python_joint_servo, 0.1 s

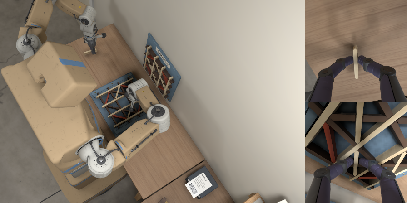R joints 86 -2 -113 87 -54 -12 44, 370 6 901, 15 21 -97, -69 72 5, 10, tips 0 -13 145, 0 13 147. L joints 93 55 -124 106 -58 -7 -145, 330 383 893, 0 0 -100, -23 -97 0, 5, tips 0 10 146, 0 -12 147. Torso joints 600. Base. Camera -19 -474 2444, 28 25 -93, 83 -55 10
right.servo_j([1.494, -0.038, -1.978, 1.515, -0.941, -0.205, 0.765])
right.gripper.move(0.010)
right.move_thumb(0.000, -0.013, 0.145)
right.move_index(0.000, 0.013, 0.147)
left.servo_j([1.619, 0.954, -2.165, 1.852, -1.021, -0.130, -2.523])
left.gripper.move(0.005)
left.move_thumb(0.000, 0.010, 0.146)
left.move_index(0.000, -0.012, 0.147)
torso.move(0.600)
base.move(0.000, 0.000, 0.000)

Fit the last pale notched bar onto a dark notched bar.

right.servo_j([1.540, -0.024, -1.986, 1.567, -0.940, -0.188, 0.804])
right.gripper.move(0.018)
right.move_thumb(0.000, -0.019, 0.146)
right.move_index(0.000, 0.016, 0.147)
left.servo_j([1.661, 0.926, -2.130, 1.946, -1.094, -0.133, -2.349])
left.gripper.move(0.000)
left.move_thumb(0.000, 0.000, 0.141)
left.move_index(0.000, 0.006, 0.138)
